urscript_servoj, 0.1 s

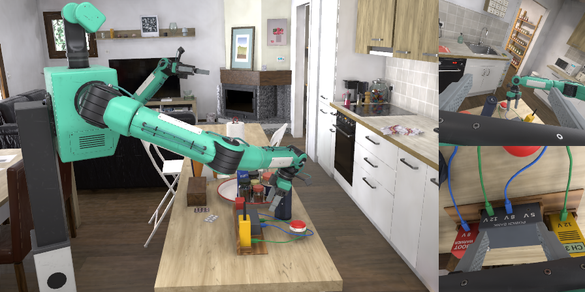R joints 62 32 -74 54 90 -91 -137, 662 -288 131, -33 24 -91, -44 -90 -8, 70. L joints 41 44 -7 107 -72 62 -21, 614 239 606, 41 -91 -7, -89 -41 19, 110. Torso joints 920. Base. Camera -142 -1482 767, 43 86 -27, 89 -45 -3
servoj([1.0885, 0.5585, -1.2858, 0.9347, 1.5781, -1.5831, -2.3840]) # right
rq_move(94) # right
servoj([0.7168, 0.7595, -0.1271, 1.8693, -1.2597, 1.0809, -0.3582]) # left
rq_move(0) # left
set_torso([0.920])
set_base([0.000, 0.000, 0.0000])

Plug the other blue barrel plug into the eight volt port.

servoj([1.1542, 0.5727, -1.2951, 0.9643, 1.5788, -1.6731, -2.3316]) # right
rq_move(77) # right
servoj([0.7174, 0.7598, -0.1272, 1.8697, -1.2597, 1.0811, -0.3573]) # left
set_base([0.000, 0.000, -0.0001])
